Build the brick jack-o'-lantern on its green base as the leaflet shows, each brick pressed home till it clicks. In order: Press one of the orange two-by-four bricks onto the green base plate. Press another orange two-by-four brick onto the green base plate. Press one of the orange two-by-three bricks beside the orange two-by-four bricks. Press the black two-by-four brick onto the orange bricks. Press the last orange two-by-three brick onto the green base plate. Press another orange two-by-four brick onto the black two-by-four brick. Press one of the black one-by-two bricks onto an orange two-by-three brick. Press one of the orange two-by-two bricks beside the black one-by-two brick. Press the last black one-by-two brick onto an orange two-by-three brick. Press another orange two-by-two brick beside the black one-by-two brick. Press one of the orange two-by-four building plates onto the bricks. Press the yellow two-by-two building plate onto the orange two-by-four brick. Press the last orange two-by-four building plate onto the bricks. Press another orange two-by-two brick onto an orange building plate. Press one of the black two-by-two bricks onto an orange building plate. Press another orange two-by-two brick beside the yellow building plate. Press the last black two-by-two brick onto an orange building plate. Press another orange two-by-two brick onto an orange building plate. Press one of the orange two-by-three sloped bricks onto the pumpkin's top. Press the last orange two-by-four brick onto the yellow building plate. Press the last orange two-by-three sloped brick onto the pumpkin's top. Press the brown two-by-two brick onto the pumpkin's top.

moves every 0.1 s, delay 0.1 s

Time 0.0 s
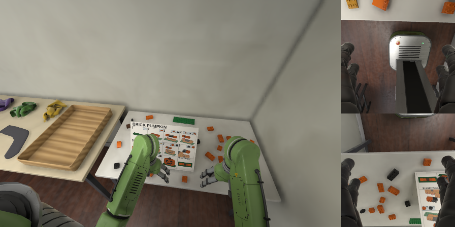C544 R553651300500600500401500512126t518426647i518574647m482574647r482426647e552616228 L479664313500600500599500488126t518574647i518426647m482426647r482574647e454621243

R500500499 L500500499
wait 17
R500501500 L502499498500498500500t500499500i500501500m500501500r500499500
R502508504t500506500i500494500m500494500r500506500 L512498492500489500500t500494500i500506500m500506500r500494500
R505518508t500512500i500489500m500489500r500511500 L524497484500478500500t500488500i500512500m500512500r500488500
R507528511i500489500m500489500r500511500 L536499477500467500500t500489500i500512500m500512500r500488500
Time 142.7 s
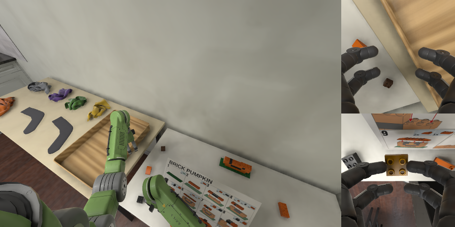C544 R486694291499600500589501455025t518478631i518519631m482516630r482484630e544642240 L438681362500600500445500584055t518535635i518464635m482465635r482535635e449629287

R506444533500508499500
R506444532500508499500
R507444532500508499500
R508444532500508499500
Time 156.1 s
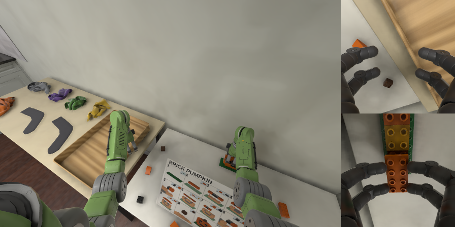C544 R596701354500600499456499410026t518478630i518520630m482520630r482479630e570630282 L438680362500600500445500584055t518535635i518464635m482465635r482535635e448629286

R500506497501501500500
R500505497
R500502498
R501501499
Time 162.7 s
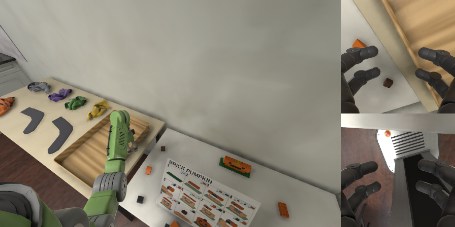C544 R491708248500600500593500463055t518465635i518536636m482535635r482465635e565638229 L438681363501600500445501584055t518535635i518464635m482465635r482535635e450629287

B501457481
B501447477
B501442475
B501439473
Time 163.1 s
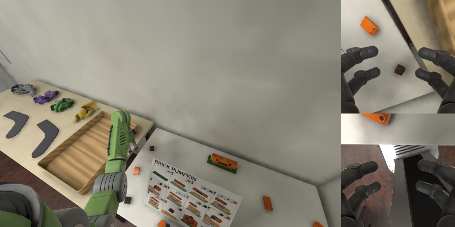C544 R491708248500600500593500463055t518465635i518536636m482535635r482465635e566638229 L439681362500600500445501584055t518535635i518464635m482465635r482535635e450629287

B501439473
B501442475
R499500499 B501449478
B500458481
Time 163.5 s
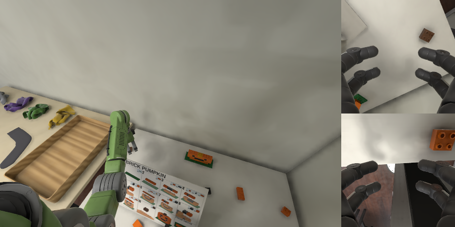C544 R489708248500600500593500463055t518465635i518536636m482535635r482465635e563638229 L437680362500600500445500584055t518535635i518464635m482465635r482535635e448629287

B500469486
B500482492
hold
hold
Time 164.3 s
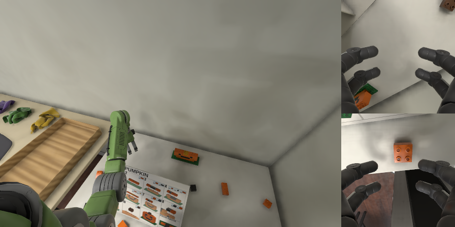C544 R491708248501600500593500463055t518465635i518536636m482535635r482465635e566638229 L439681363501600500445501584055t518535635i518464635m482465635r482535635e450629287

R507506499t500503496i500496495m500496496r500504495
R508513500500500501500t500503499i500496499m500496499r500504499
R506520500t500508497i500488497m500488497r500512497
R502524500t500502498i500499498m500499498r500501498
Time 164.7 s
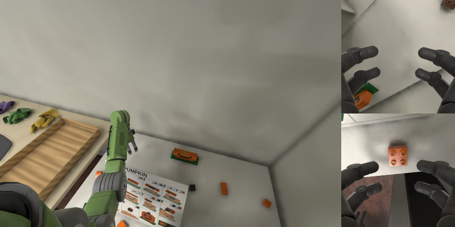C544 R491711248500600500593500463050t518467633i518533633m482532633r482468633e565639229 L438680363500600500445500584055t518535635i518464635m482465635r482535635e448629287

R500518499t500503500i500493497m500494497r500507497
R500509499t500497499i500504498m500504498r500496498
R501503499t500499499
Rm500504500
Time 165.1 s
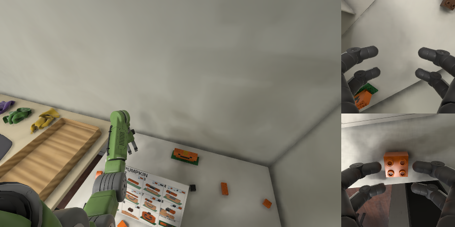C544 R492718248500600500593500463041t518470633i518527631m482527630r482473631e566640229 L438681363500600500445500584055t518535635i518464635m482465635r482535635e449629287

hold
hold
R498500500t500501499i500497500m500497500r500503500
R497501500500500499500t500507499i500491500m500492500r500509500
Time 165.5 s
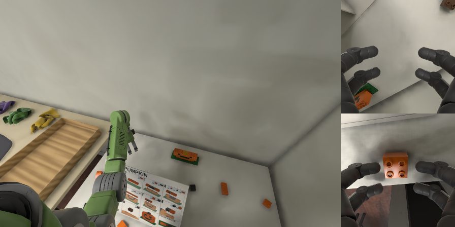C544 R492719248499600500593501463047t518469631i518531630m482531630r482469630e566640229 L438681363500600500445500584055t518535635i518464635m482465635r482535635e449629287

Rt500510500i500488500m500488500r500512500
Rt500512500i500488500m500488500r500512500 L498499498500499500500
Rt500509500i500490500m500490500r500507500 L485500496500496500500
Rt500495500i500501500m500495500r500505500 L469502493500492500500
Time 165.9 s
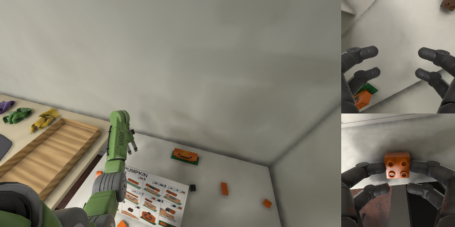C544 R492719248500600500593500463028t518478631i518522631m482519630r482481631e564641229 L437681362500600500444501583055t518535635i518464635m482465635r482535635e448629287

Rt500497499i500495498m500498499r500503499 L453505487500487500500
R500500499t500504496i500487493m500491495r500510495 L443509481500483500500
R500494499t500512494i500480489m500484490r500517490 L441513474500481501500
R504485501500501500500t501513493i500480488m500483489r500517489 L445515469500480501500
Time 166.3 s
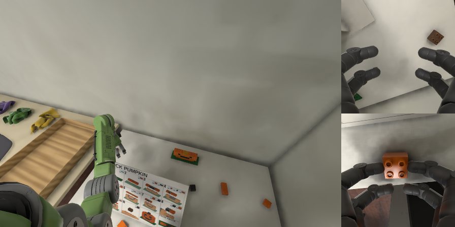C544 R492719248500600500593500463027t518476630i518519630m482512628r482488628e564641229 L416684356501600500428501570055t518535635i518464635m482465635r482535635e442630284

R523466509500506500500t501515493i500478489m500487493r500513493 L451517462500479501500
R542449518501511500500t500517493i500477488m500488495r500512495 L457519457500479501500
R548446520500513500500m500489496 L465520451500479501500
R544450520500513499500e517490471 L471522447500480501500e500509482
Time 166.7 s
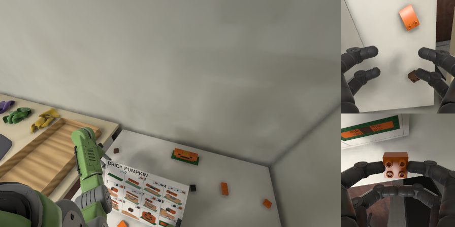C544 R503702253499600500588501453026t518477630i518519631m482506625r482494626e573636224 L396692340501600500411501545055t518535635i518464635m482465635r482536635e437635275

R540452522500513499500t500514493i500478488m500491495r500509494 L478524443500480501500e508515465
R538452523501513499500t501512494i500480490m500493496r500507496e493498474 L484525441500481501500e508511478
R537454525501513498500t501511495i500482491m500495497r500505497e484494478 L492526440500482501500e519514464
R538457529500514498500t501509496i500484493m500497499r500503498e473492485 L496525441500483501500e523513465
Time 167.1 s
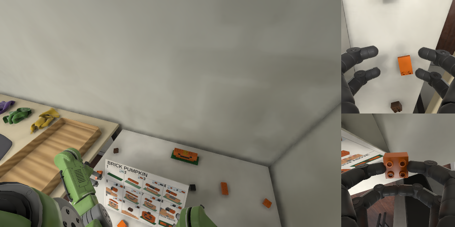C544 R520682263498600500578502437026t518477631i518519631m482506626r482494627e576632212 L387702316501600500401501517055t518535635i518464635m482465635r482536635e439640262

R541468535500517498500t500508496i500486493m500499499r500502499e464492494 L501522450500486501500e522511472
R542480543500520498500t500507496i500487494m500500501r500501499 L502517462499490501500
R540496550500521498500t500507497i500488495m500501501r500499500 L503511479499495501500
R536509554500521499500t500506497i500489495
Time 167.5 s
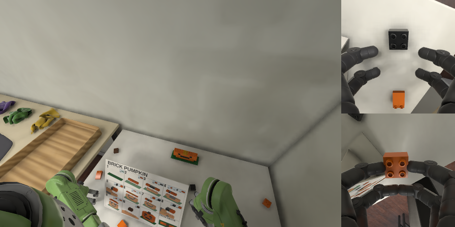C544 R536670280499600500559500419026t518477631i518519631m482507627r482493627e562629209 L387711297500600501400500499055t518535635i518464635m482465635r482536635e447644250

R530517557500521499500m500501500
R524519560501522498500
R516519561501522498500
R509519562502521499500m500499499
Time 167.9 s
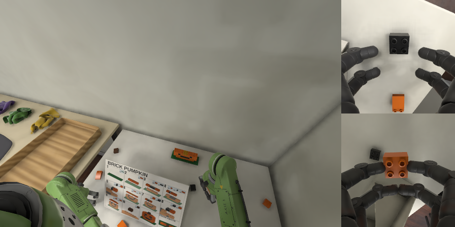C544 R547678303500600499532499405027t518477631i518519631m482508628r482492627e553634227 L388711296500600500400500498055t518535635i518464635m482465635r482536635e449645249

R503519562502520500500t500507497i500488495r500501500
R498519562502520500500t500508497m500498499r500502499
R493519562502519499500i500487494
R488519562502518499500
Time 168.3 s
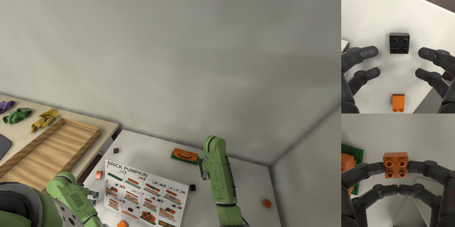C544 R547686330500600499503499400026t518477631i518519631m482507627r482493627e552637252 L388711296499600500400499498055t518535635i518464635m482465635r482536635e449645249

R483519560502518500500
R481518557502517500500
R482516548502514500500
R485513537503510501500i500488495m500499500r500501500
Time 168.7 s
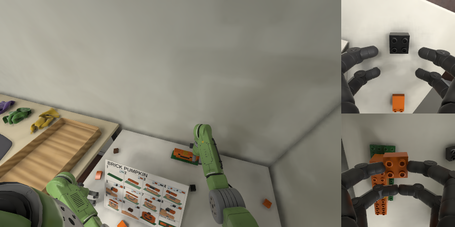C544 R540695354501600498478498402026t518477631i518519631m482507627r482493627e548633276 L388711296499600500400499498055t518535635i518464635m482465635r482536635e449645248

R491508520503505501500 L500499498
R497504506502502500500
R500502500 L501499498
hold
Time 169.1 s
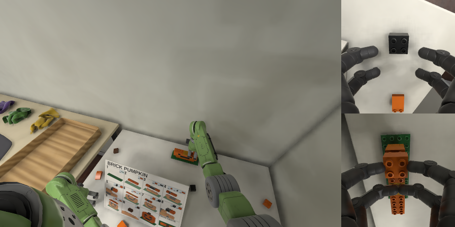C544 R537698361501600499471499404026t518477631i518519631m482507627r482493627e546628285 L387711296500600500400500498055t518535635i518464635m482465635r482536635e449644248

Rt501507497i500489495m500500499r500500499
Rm500501500r500500499
Rr500499500
Rm500499500r500501500
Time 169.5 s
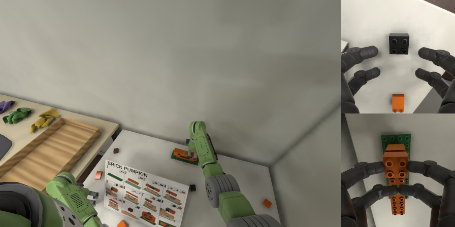C544 R537699362500600500471500404027t519477631i518519631m482508627r482493627e546628285 L388711296500600500400500498055t518535635i518464635m482465635r482536635e449645248

Rt499508497i500488495r500502500 L500499499
Ri500487494m500498499r500502499
hold
Ri500488494
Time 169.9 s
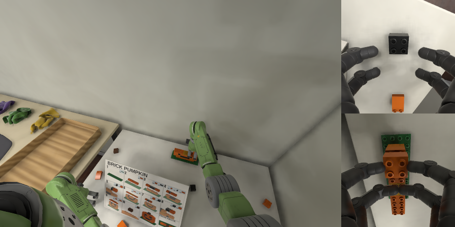C544 R537699362500600500471500404026t518477631i518519631m482507627r482493627e546628285 L387711296500600500400500498055t518535635i518464635m482465635r482536635e449645248

Rm500499500
Rt501507497i500488495
R501500499i500489495r500500501
R502502499
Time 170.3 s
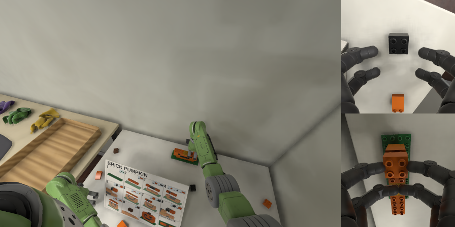C544 R537699362500600500471500404026t518476631i518519631m482507627r482493627e546628285 L387711296500600500400500498055t518535635i518464635m482465635r482536635e449645248

R502503499500500501500
R501503499
R501506499i501489495m500500499
R501510498i501490495
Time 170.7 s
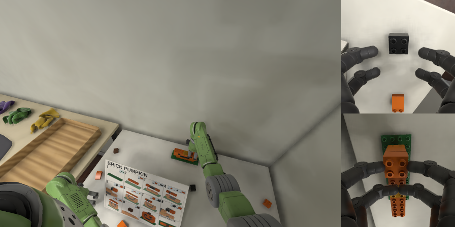C544 R537700362500600500472500404026t519476631i518519631m482507628r482493628e546628286 L387711296500600500400500498055t518535635i518464635m482465635r482536635e449645248

R501511497i501490496
Ri501487495m500498499r500502498
R501507497t499509497i501485494m500496498r500504497
Rt499510496i501484493m500494497r500506496
Ri501483493
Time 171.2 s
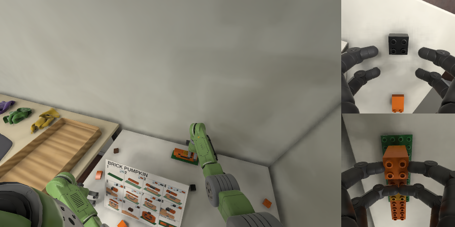C544 R537702363500600500471500404026t518477630i518519630m482506627r482494627e546628287 L388711296500600500400500498055t518535635i518464635m482465635r482536635e449645249

R501504497t500505499i501491498m500498499r500503499
R501501498t501500500i500499500m500501500r500500501
R501500499t501499500i500501500r500499500
Rt501498500i500502500m500502500r500498500 L500499500
R501500499t500498500i500502500m500502500r500497500
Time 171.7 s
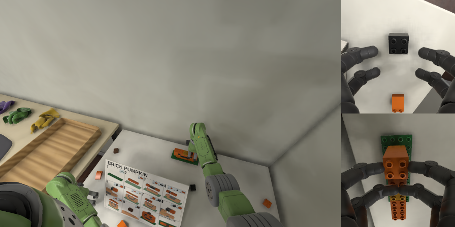C544 R537702362500600500471500404028t519476630i518520630m482507627r482493628e546628286 L387711296500600500400500498055t518535635i518464635m482465635r482536635e449645249

R501499498501500500500t500497500i500502500m500503500r500496500 L501499499
R501492499t500493501i500508500m500514502r500486502
R500481499t500491504i500513504m500521504r500479503
R500475490500507500500t500490507i500514507m500523507r500477507
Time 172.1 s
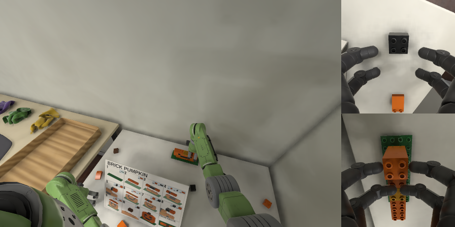C544 R537701362500600501471500404035t519472630i518523630m482512627r482488628e546628285 L387711296500600500400500498055t518535635i518464635m482465635r482536635e449645248

R498478475500521500500t500495506i500508505m500516507r500484506
R497487462499532501500t500499502i500503502
R497495457499536501500m500504502
R498507456499538500500
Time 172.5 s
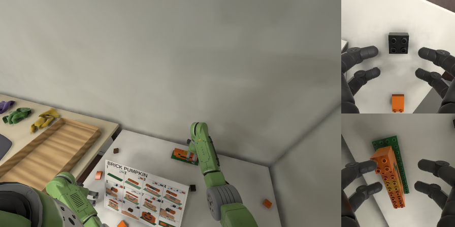C544 R536692353500600501447501415056t519463636i518536636m482534635r482466635e547633276 L387711296500600500400500498055t518535635i518464635m482465635r482536635e449645248

R497520456499539500500t500501499
R497530456499538500500
R497534457499537501500r500499500
R497532461499534501500
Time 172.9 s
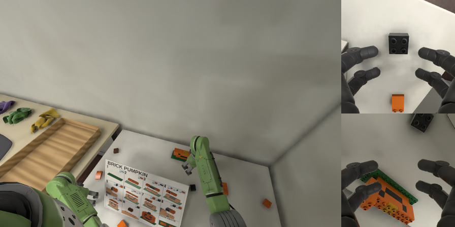C544 R535699335500600501410501456054t519465635i518535636m482535635r482466635e548642259 L387711296500600500400500498055t518535635i518464635m482465635r482536635e449645249

R498527468499528500500
R499518478500518500500
R500508490500508500500t500499501
hold
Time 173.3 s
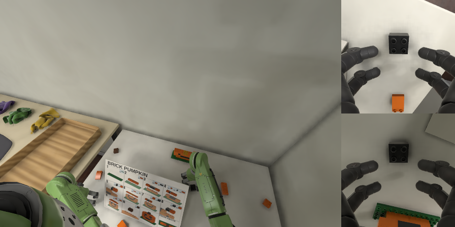C544 R534711322500600500400500495054t519465635i518535636m482535635r482465635e550646246 L387711296500600500400500498055t518535635i518464635m482465635r482536635e448645249

hold
hold
R501513498t500506495i500495495m500495495r500506496
R501524497500499501500t500512495i500489495m500489495r500511496
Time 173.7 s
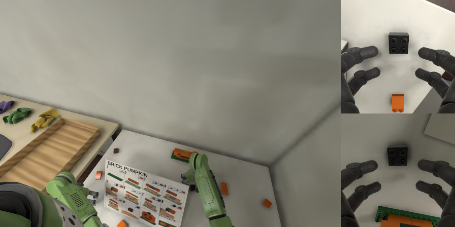C544 R534711321500600500400500497055t519464636i518535636m482535635r482465635e550646246 L387711296500600500400500498055t518535635i518464635m482465635r482536635e449645249

R501520498i500489496m500489496r500512496
R501509499i500491498m500490498r500509498
Ri500490499m500489499r500510499
Rt500503500i500495500m500495500r500505500
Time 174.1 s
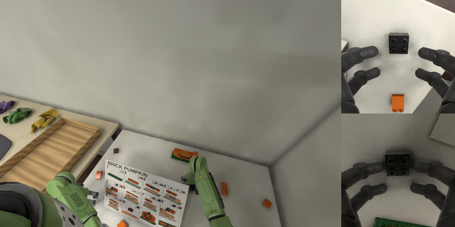C544 R534719321499600500400499496033t519476631i518525631m482524631r482476631e550647246 L387711296500600500400500498055t518535635i518464635m482465635r482536635e448645249

Rt500506500i500495500m500495500r500505500
R500499499t500500499i500499499
R500494500t500504497i500490495m500492496r500507496
R500485504500496500500t500509494i500482490m500486492r500514492
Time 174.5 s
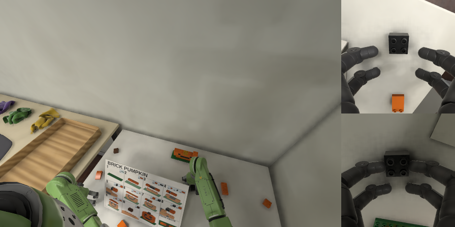C544 R534719321499600500400499496028t519477632i518521632m482518630r482482630e550647246 L387711296500600500400500498055t518535635i518464635m482465635r482536635e449645249

R498467526500478500500t500514492i500478487m500482488r500519488
R495451549500460500500t499514493m500487492r500514492
R493449558500454500500t499517493i500477488m500490496r500510496
R493457555500455500500
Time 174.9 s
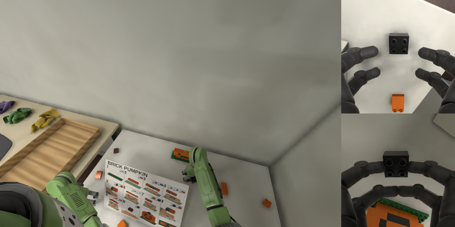C544 R533706332499600500406499466026t519477630i518519630m482507624r482493624e548644257 L387711296500600500400500498055t518535635i518464635m482465635r482536635e448645249

R494469553500455500500
R494480553501456500500t500514493i500477488m500492496r500508496
R495493545501462500500t500512494i500479490m500494498r500506497
R497502535501470500500t501511494i500482491m500496498r500504498
